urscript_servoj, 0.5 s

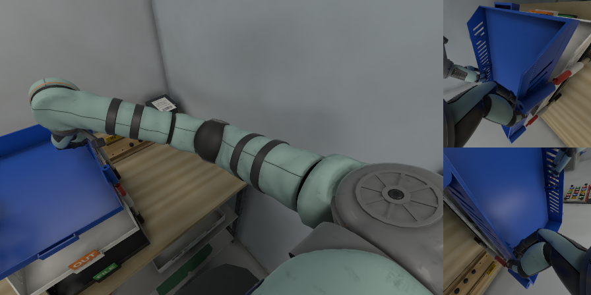R joints 70 10 -42 73 63 -98 -7, 585 36 284, 54 -42 -73, 23 91 -36, 1, tips 13 31 103, 18 43 105, 5 45 104. L joints 51 80 -52 128 63 -64 -3, 483 272 286, 65 44 -62, -34 90 28, 0, tips 14 -34 104, 18 -45 105, 4 -47 104. Torso joints 357. Base. Head -34 46. Camera 76 -43 668, 55 -39 -74, -56 -83 2
servoj([1.2263, 0.1745, -0.7308, 1.2706, 1.0954, -1.7116, -0.1272]) # right
rq_move(252) # right
set_thumb([0.013, 0.031, 0.103]) # right
set_index([0.018, 0.043, 0.105]) # right
set_middle([0.005, 0.045, 0.104]) # right
servoj([0.8934, 1.3944, -0.9101, 2.2270, 1.1055, -1.1199, -0.0513]) # left
rq_move(255) # left
set_thumb([0.014, -0.034, 0.104]) # left
set_index([0.018, -0.045, 0.105]) # left
set_middle([0.004, -0.047, 0.104]) # left
set_torso([0.357])
set_base([0.000, 0.000, 0.0000])
set_head([-0.5999, 0.8004])

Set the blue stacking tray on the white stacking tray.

servoj([1.2163, 0.1591, -0.7584, 1.2503, 1.0595, -1.7012, -0.1135]) # right
rq_move(253) # right
set_thumb([0.020, 0.064, 0.085]) # right
set_index([0.016, 0.021, 0.092]) # right
set_middle([0.004, 0.032, 0.097]) # right
servoj([0.8731, 1.3658, -0.9236, 2.2250, 1.0546, -1.1465, -0.0171]) # left
set_thumb([0.016, -0.065, 0.086]) # left
set_index([0.016, -0.023, 0.092]) # left
set_middle([0.004, -0.036, 0.099]) # left
set_base([0.000, 0.000, -0.0003])
set_head([-0.5993, 0.7990])
